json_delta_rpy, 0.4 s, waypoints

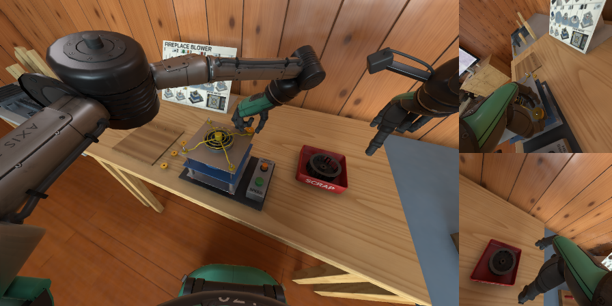R 438 -323 228, 0 0 -100, 82 -57 0, 96, tips 15 -12 123, 23 106 124, 6 106 126, -10 40 66, -22 39 60. L 527 -30 166, 2 -1 -100, -29 -96 1, 33, tips 15 -23 124, 24 -71 125, 6 -71 125, -10 -40 66, -21 -39 59. Base. Head 4 41. Camera 142 5 482, 66 5 -75, 7 -100 -1

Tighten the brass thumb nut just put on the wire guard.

{"right": {"position": {"x": -0.1, "y": 0.5, "z": 1.1}, "thumb": {"thumb_x": 0.0, "thumb_y": -0.1, "thumb_z": 0.2}, "index": {"index_x": -0.1, "index_y": 0.0, "index_z": 0.0}, "middle": {"middle_x": -0.1, "middle_y": 0.5, "middle_z": -0.1}, "ring": {"ring_x": 0.0, "ring_y": -0.1, "ring_z": 0.0}, "little": {"little_x": 0.2, "little_y": 0.0, "little_z": 0.0}}, "left": {"position": {"x": -2.1, "y": -0.3, "z": -0.8}, "rotation": {"roll": 0.0, "pitch": 0.8, "yaw": 17.0}, "thumb": {"thumb_x": 0.1, "thumb_y": 0.1, "thumb_z": 0.0}, "middle": {"middle_x": 0.8, "middle_y": 0.1, "middle_z": -0.2}, "ring": {"ring_x": 0.0, "ring_y": 0.1, "ring_z": 0.0}, "little": {"little_x": 0.6, "little_y": 0.1, "little_z": 0.2}}, "base": {"forward": 0.5, "left": 0.1, "turn_left": 0.0}}
